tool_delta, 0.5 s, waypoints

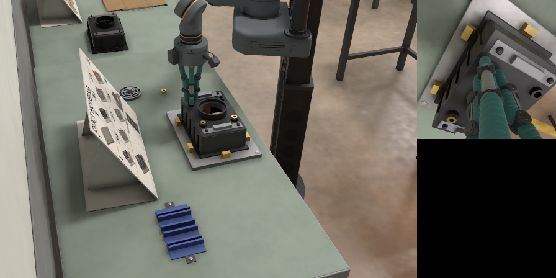R -34 886 1348, 1 100 -2, -7 2 100, 15. Base. Camera 998, 1 61 79, 100 -2 0

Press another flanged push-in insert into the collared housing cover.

R500500497498501499492 B500500500
